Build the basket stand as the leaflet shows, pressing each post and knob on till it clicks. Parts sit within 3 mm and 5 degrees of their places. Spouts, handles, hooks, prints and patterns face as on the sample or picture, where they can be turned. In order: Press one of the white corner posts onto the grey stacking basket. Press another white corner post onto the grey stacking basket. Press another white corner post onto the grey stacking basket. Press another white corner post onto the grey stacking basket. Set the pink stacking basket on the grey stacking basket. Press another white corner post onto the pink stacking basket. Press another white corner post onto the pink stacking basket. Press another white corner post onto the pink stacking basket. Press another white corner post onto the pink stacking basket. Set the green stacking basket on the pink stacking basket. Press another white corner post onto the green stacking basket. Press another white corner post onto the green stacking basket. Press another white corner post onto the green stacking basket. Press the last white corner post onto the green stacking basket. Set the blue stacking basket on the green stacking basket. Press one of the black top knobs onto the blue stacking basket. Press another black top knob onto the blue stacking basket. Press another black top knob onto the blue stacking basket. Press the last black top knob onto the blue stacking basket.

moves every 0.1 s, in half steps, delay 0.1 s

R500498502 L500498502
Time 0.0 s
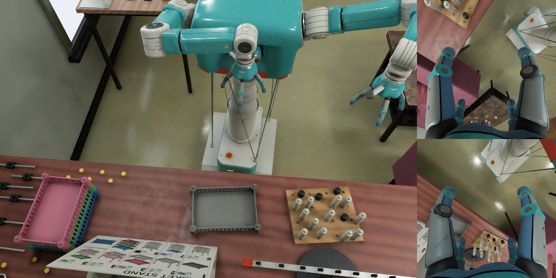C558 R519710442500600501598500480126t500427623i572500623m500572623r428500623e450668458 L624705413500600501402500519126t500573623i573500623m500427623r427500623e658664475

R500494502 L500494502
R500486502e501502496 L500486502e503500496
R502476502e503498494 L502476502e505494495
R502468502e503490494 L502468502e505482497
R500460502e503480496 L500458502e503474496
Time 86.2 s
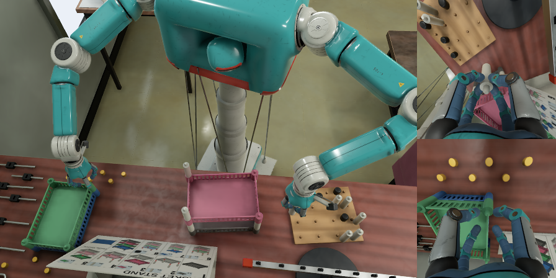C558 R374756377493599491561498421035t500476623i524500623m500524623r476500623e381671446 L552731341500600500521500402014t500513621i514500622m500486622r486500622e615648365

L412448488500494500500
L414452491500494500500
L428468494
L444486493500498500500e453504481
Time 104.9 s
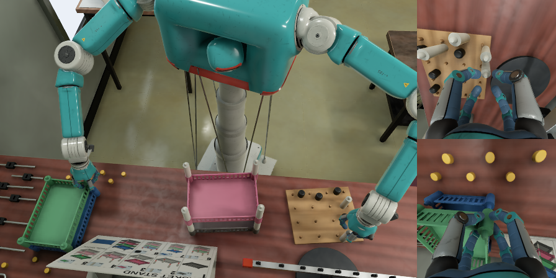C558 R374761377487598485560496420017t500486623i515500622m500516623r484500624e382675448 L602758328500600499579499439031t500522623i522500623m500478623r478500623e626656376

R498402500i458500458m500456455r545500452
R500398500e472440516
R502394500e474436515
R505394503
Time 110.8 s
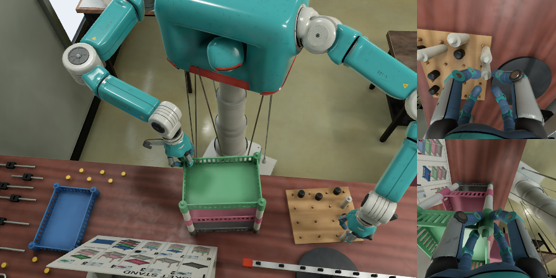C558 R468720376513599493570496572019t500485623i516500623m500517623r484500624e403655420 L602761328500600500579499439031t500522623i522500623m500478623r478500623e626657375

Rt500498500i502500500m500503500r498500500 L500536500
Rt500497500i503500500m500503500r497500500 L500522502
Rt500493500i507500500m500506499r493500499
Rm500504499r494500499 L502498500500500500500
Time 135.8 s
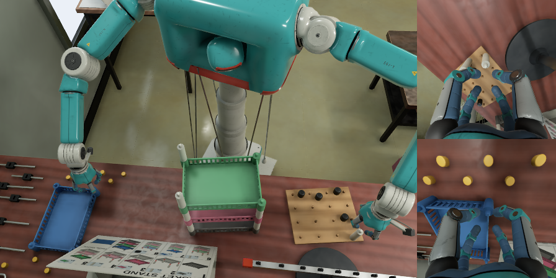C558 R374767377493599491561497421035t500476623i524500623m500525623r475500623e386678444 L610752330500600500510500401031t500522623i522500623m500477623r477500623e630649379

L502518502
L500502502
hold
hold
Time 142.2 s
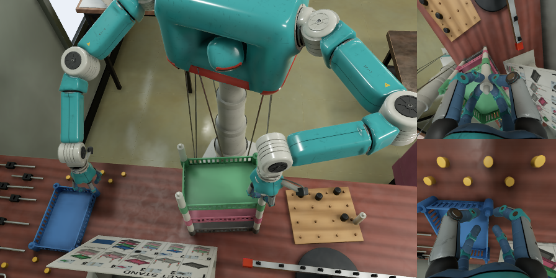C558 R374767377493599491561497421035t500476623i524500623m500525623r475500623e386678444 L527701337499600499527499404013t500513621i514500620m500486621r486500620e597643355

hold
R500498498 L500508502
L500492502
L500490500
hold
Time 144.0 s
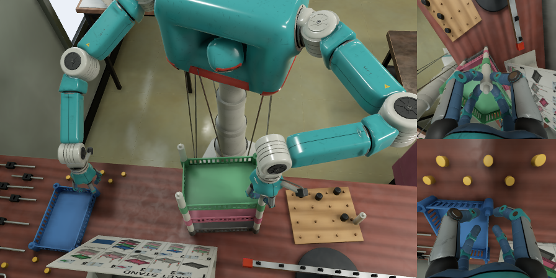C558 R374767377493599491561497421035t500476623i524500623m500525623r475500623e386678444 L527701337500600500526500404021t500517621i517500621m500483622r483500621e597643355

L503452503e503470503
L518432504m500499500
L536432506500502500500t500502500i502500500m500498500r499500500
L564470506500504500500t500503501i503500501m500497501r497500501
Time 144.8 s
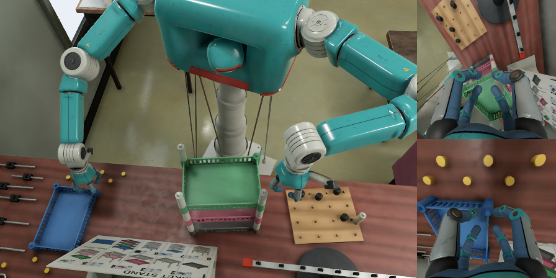C558 R374767377493599491561498421035t500476623i524500623m500525623r475500623e386678444 L544694338500600500524500403029t500521622i521500622m500479623r479500622e612636363

L590562508500504500500r499500501
L592562509500506500500
L591562506
L591562506500504500500
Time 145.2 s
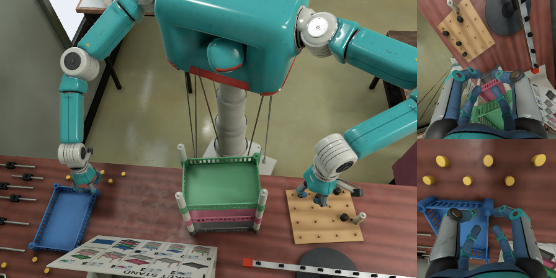C558 R374767377493599491561497421035t500476623i524500623m500525623r475500623e386678444 L564708340500600500520500402030t500522623i522500623m500478623r477500623e625635374

L591562506500504498500
L591560506500504500500
L589560506500504500500
L591562506498504500500
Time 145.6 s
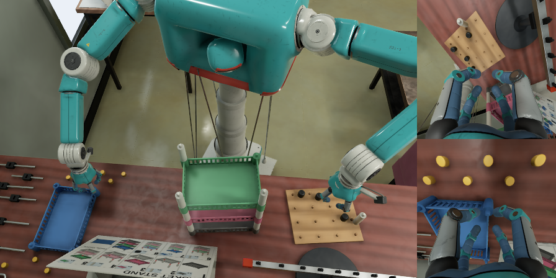C558 R374767377493599491561497421035t500476623i524500623m500525623r475500623e386678444 L583721341500600500517500401030t500522623i522500623m500478623r477500623e632634383

L590562508498506500500
L588562508
L585566507500504500500
L575576505500504500500
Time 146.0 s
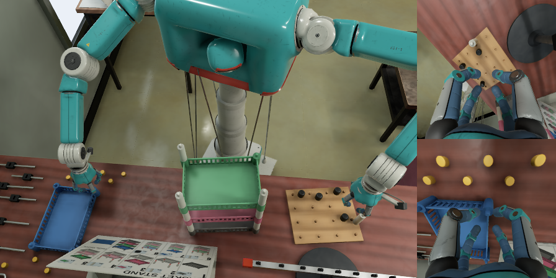C558 R374767377493599491561497421035t500476623i524500623m500525623r475500623e386678444 L603735342500600500513500401030t500522623i522500623m500478623r477500623e635634387

L563584504500504500500e495538485
L540580503500504500500e492548480
L520566501e491546484
L507542504
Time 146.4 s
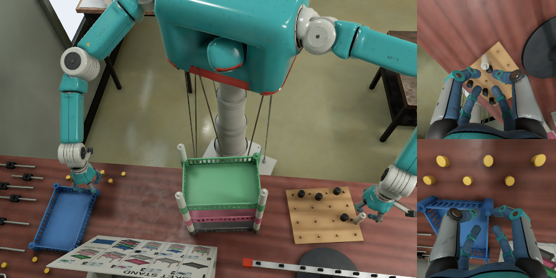C558 R374767377493599491561497421035t500476623i524500623m500525623r475500623e386678444 L616750343500600500511500401030t500522623i522500623m500478623r477500623e634642385

L502518502
hold
hold
hold
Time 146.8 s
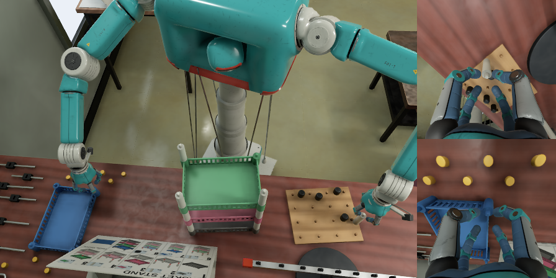C558 R374767377493599491561497421035t500476623i524500623m500525623r475500623e386678444 L617759343500600500510500400030t500522623i522500623m500478623r477500623e634647383

L500516500
L500532500
L500542500
L500538500
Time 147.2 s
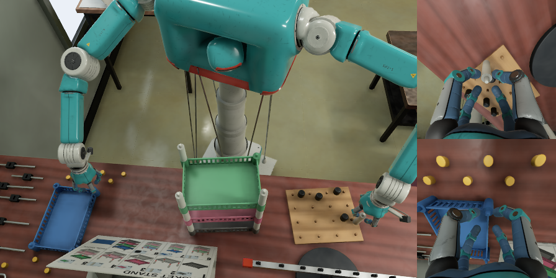C558 R374767377493599491561497421035t500476623i524500623m500525623r475500623e386678444 L617763343500600500510500400030t500522623i522500623m500478623r477500623e633650382

L500522502
hold
hold
hold
Lt500492500i492500500m500507500r508500500
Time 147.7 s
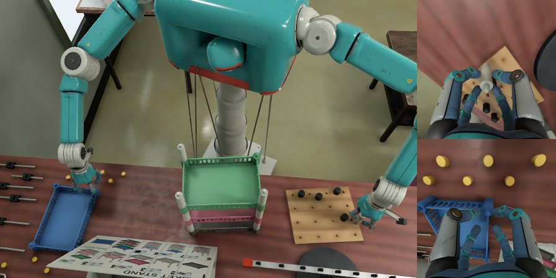C558 R374767377493599491561497421035t500476623i524500623m500525623r475500623e386678444 L617768343500600500510500400030t500522623i522500623m500478623r477500623e632654381

Lt500495499i495500498m500504499r505500498
Lt500485492i478500488m500521489r522500488
Lt500496500i496500500m500504500r505500500
Lt500498499i496500499m500504499r504500499
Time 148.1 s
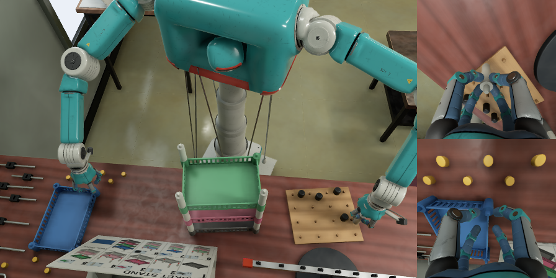C558 R374767377493599491561497421035t500476623i524500623m500525623r475500623e386678444 L617768343500600500510500400016t500515621i515500620m500485621r485500621e632654381

Lt500484491i477500486m500523486r523500486
Lt500472478i463500466m500537466r537500466
Lt500470475i461500461m500539461r539500461
Li462500462
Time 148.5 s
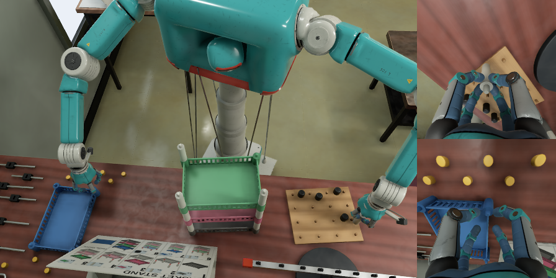C558 R374767377493599491561497421035t500476623i524500623m500525623r475500623e386678444 L617768343500600500510500400014t500514621i514500621m500486621r486500621e632654381

Li462500463m500538463r538500463
hold
Lt500472477
hold
L502488500
L502472500
L498446502
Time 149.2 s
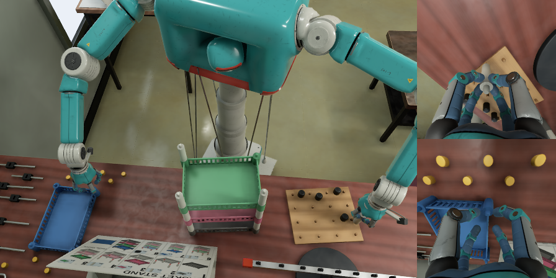C558 R374767377493599491561497421035t500476623i524500623m500525623r475500623e386678444 L617766343500600500510500400014t500513621i514500620m500486621r486500620e632654381

L495420503
L484404507500498500500
L468400513500496500500
L446406521500494500500
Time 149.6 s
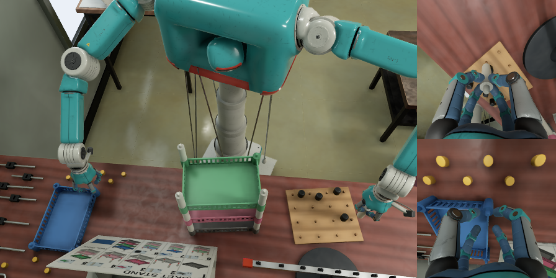C558 R374767377493599491561497421035t500476623i524500623m500525623r475500623e386678444 L614750344500600500511500401014t500513621i514500620m500486621r486500620e635642385

L428420529
L417432532500496500500
L413438531500496500500
L410438533502496500500
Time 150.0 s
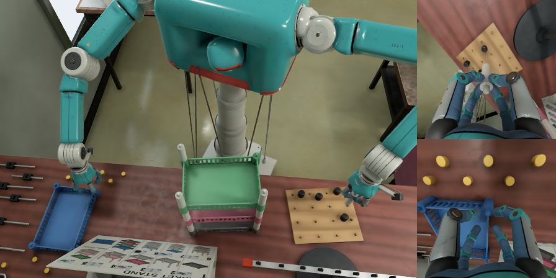C558 R374767377493599491561497421035t500476623i524500623m500525623r475500623e386678444 L598733350500600499514499401014t500513621i514500620m500486621r486500620e636632389

L410440535502494500500
L410440535500494500500
L410440533500496500500
L410440533500496502500
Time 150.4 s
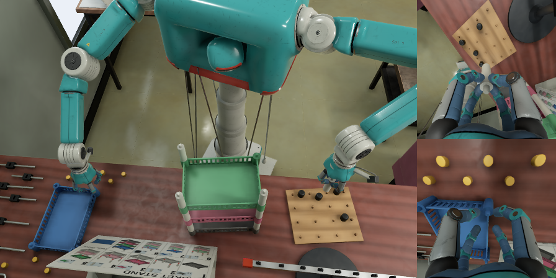C558 R374767377493599491561497421035t500476623i524500623m500525623r475500623e386678444 L581722356501600500518500402014t500513621i514500620m500486621r486500620e634630387

L410442535500496502500e472512459
L408442534502496500500
L408440534502494500500
L410440535
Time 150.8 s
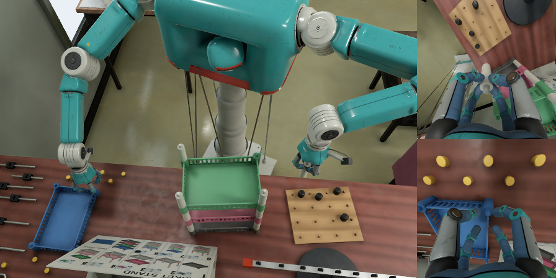C558 R374767377493599491561497421035t500476623i524500623m500525623r475500623e386678444 L559708364500600500521500402014t500513621i514500620m500486621r486500620e628633378

L410440535500496500500
L410440535500494500500
L408442534e402498435
L415454530500496500500e406496444
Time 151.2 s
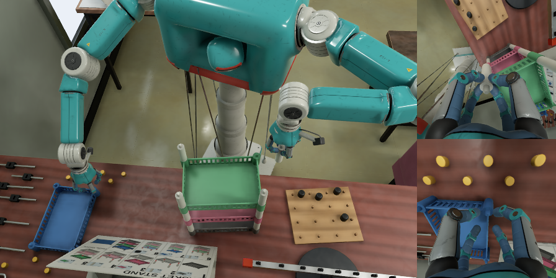C558 R374767377493599491561497421035t500476623i524500623m500525623r475500623e386678444 L540696371500600500525500403014t500513621i514500620m500486621r486500620e614638364

L428472527
L452490520
L481502510
L497502503502498502500
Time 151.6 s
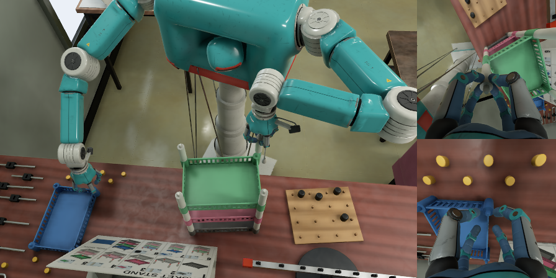C558 R373767376493599491561497421035t500476623i524500623m500525623r475500623e386678444 L526691376501600500526499403014t500513621i514500620m500486621r486500620e595638354

L502500502
hold
hold
L500512500
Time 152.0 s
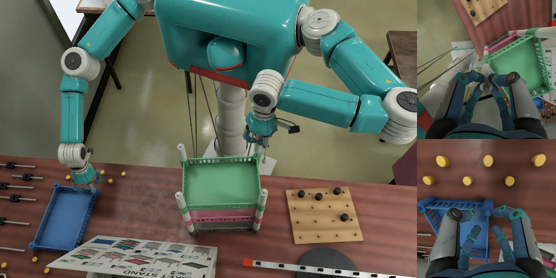C558 R374767377493599491561497421035t500476623i524500623m500525623r475500623e386678444 L526692376500600500527500404014t500513621i514500620m500486621r486500620e595638354

L502526502
L502528502
L502520502
L500516502
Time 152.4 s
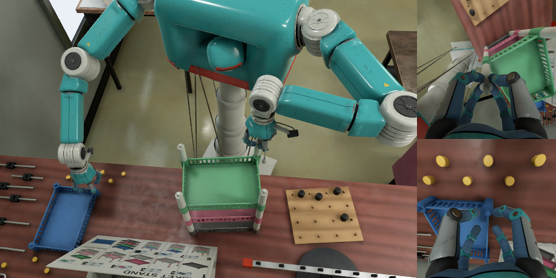C558 R374767377493599491561497421035t500476623i524500623m500525623r475500623e386678444 L526697376500600500527500404014t500513621i514500620m500486621r486500620e595641354

L500516502
L502516502
L502518502
L501518504
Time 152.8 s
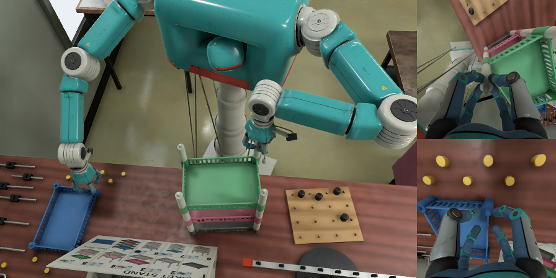C558 R374767377493599491561497421035t500476623i524500623m500525623r475500623e386678444 L526700376500600500527500404014t500513621i514500620m500486620r486500620e595644354

L502524502
hold
hold
L500506502
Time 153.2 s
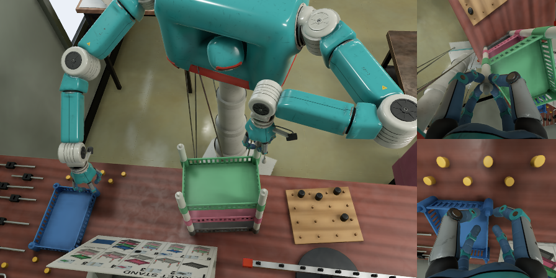C558 R374767377493599491561497421035t500476623i524500623m500525623r475500623e387678444 L526701376499600499527499404013t500513620i514500620m500486620r487500620e595644354

L500492502
L500490502
hold
hold
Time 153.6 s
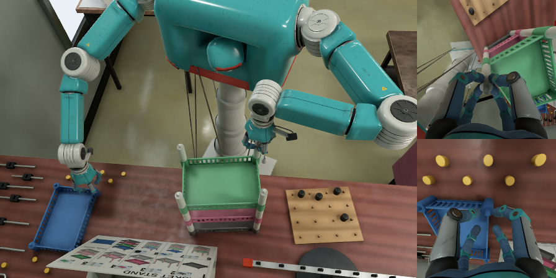C558 R374767376493599491561498421035t500476623i524500623m500525623r475500623e386678444 L526700376500600500527500404013t500513620i514500620m500486620r486500620e595644354

hold
L502500500t500477484i468500475m500532475r532500475
L502504500t500492496i487500494m500513494r513500494
Lt500501500i501500500m500499500r499500500
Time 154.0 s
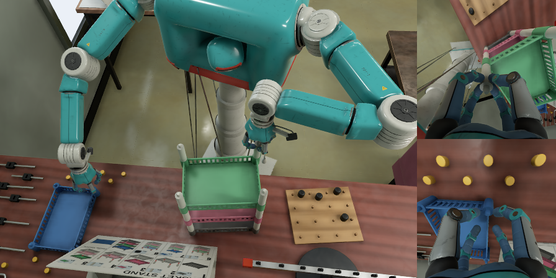C558 R374767376493599491561497421035t500476623i524500623m500525623r475500623e386678444 L526700376500600500527500404014t500514621i514500621m500486621r486500620e595644354

L500500502t500502500i501500500m500499500r498500500
Lt500502499i501500499m500498499r498500499
hold
hold
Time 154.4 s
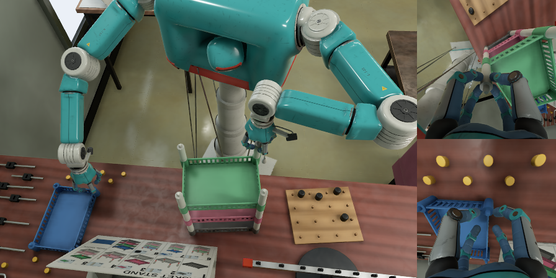C558 R374767377493599491561497421035t500476623i524500623m500525623r475500623e386678444 L526701376500600500527500404020t500517621i517500621m500483621r484500621e595644354

hold
R502504500 L502476502t500501500i501500500m500499500r499500500
R502514500500502500500 L502452500
R502524502 L504426499498498500500i501500500
R502532502 L511418496498494500500t500503501i503500501m500497501r497500501
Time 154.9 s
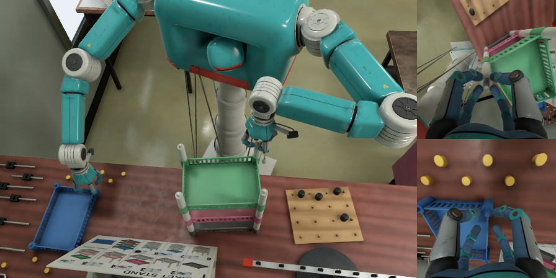C558 R374769376493599491561497421035t500476623i524500623m500525623r475500623e388679443 L526696376500600500527500404022t500518620i517500621m500482620r483500620e595641354

R502536500 L537462484500490500500t500504502i505500502m500496502r495500502
R502536502 L562522469502488500500t500505502i505500502m500495502r495500502
R502528502 L573564467500486500500r496500502e579514543
R502516500 L567582474500484500500t500502501i502500501e571520541
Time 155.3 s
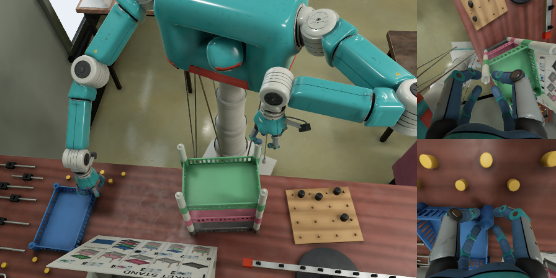C558 R374777377493599491560497420035t500476623i524500623m500525623r475500623e394685440 L533689372500600500533500406029t500521622i521500622m500479622r479500622e605636359

R500508502 L562590481500484500500i502500501m500498501e563522539
Re507500495 L565592486500486500500m500499501
L567592493498486500500t500501500
L568590499498486500500
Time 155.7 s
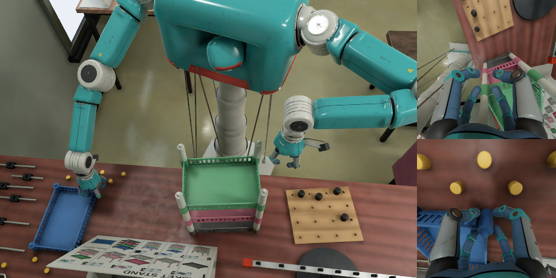C558 R374779376493599491560497420035t500476623i524500623m500525623r475500623e398686439 L547708367500600500543500410033t500523623i524500623m500476623r477500623e619640367

L567588505500486500500
L566590509500484500500
L563592512500484500500
L557594513500486500500
